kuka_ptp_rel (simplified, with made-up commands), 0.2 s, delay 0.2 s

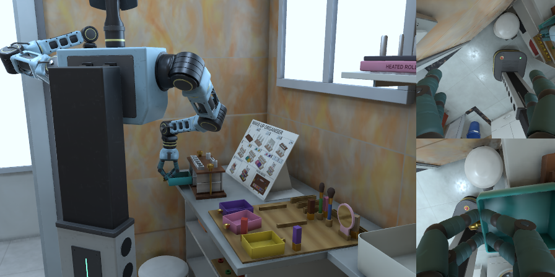R joints 52 6 -84 67 -123 75 -53, 434 29 55, -3 6 -100, 43 -90 -6, 0, tips 18 -12 128, 19 0 127, -19 6 128, -19 -7 128. L joints 147 82 -122 122 110 -107 131, 353 336 450, 0 0 -100, 0 -100 0, 112, tips 19 66 131, 19 -66 131, -19 -66 131, -19 66 131. Torso joints 861. Base. Camera -952 -696 568, 91 35 -21, 36 -93 -1

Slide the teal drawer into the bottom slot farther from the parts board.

R: PTP_REL {A1 0.05, A2 0.03, A3 0.03, A4 -0.10, A5 0.07, A6 -0.02, A7 -0.14}
